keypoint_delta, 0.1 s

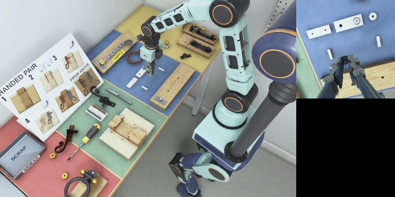R 10 950 792, 0 100 0, 58 0 82, 13. Base. Camera 1045, 0 83 55, 100 1 0

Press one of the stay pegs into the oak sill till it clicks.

R538500468509500508495500488 B500500500
